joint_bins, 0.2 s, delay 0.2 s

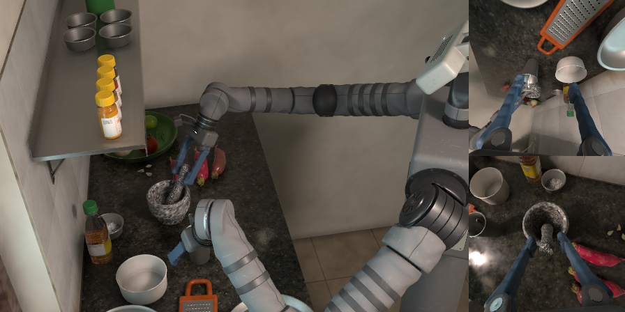R joints 69 17 -56 60 -134 85 -47, 746 -51 131, 31 45 -84, 82 -57 0, 48. L joints 36 42 -11 112 108 -122 34, 567 282 197, 41 -37 -83, 67 74 0, 100. Camera 77 1230 1263, 29 -75 -60, -94 -33 -5

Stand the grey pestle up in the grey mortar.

136 132 127 134 130 137 130 98 128 128 128 128 128 128 128 206
